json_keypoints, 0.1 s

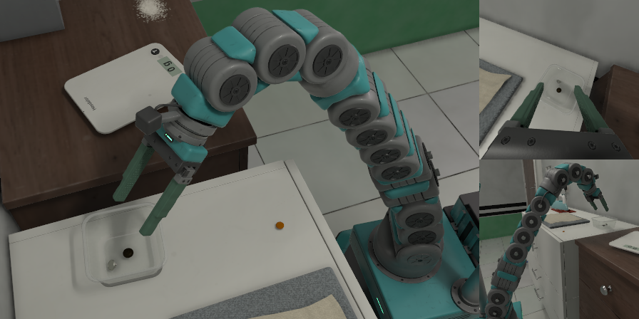R 656 107 931, 61 29 -74, 43 -90 0, 63. Camera 605 546 1566, -14 -61 -78, -97 22 0
{"arm": {"points": [583.3, 72.4, 1020.0, 638.7, 144.1, 931.2, 674.2, 69.5, 931.5]}}

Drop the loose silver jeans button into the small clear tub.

{"arm": {"points": [583.5, 72.0, 1019.7, 635.0, 151.5, 930.7, 677.8, 61.6, 931.0]}}
